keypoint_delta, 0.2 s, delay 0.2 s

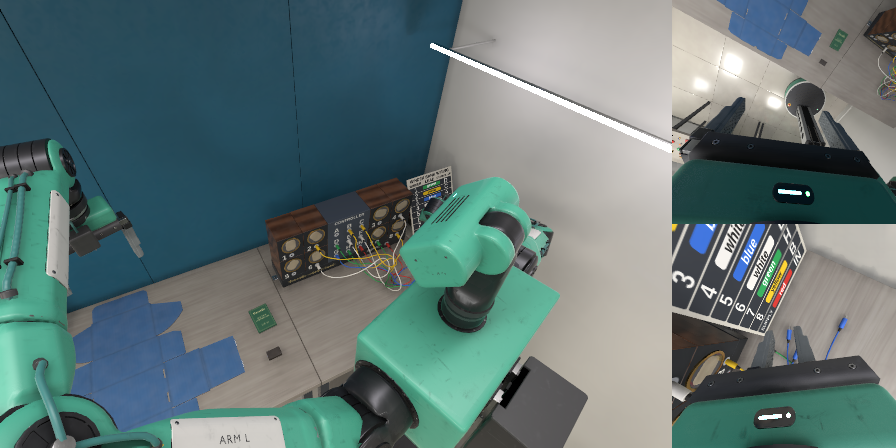R 438 1129 1136, 22 88 43, 89 0 -46, 29. L -397 503 397, 0 100 0, 71 0 70, 110. Base. Camera 1283, 1 70 71, 100 -1 0

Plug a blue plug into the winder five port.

R500572501 L500500500500500501500500501 B500500500
